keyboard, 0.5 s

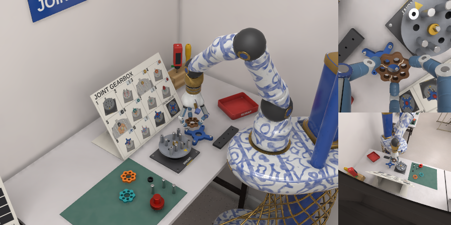R 89 1026 1246, -1 100 0, -93 0 36, 52, tips 0 -34 146, 31 17 146, -28 16 146. Base. Camera 1148, 0 62 78, 100 0 0

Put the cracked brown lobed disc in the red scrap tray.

> d63 f14 w64 e19 x15
